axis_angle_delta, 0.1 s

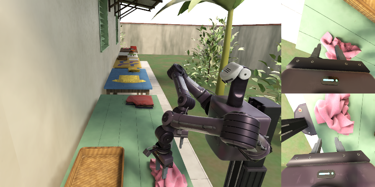R 320 -40 983, 0 0 -100, 99 -11 0, 44. L 437 161 983, 0 0 -100, 39 -92 0, 47. Base. Camera 575 812 1625, -4 -94 -35, -100 3 3

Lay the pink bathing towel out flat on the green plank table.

right position: -0.8 1.1 -1.4; rotation: -0.02 0.04 1.00 1.5
left position: 0.2 0.2 -1.4; rotation: 0.00 0.01 -1.00 8.0; gripper: 4.4
base: 0.0 0.0 0.0
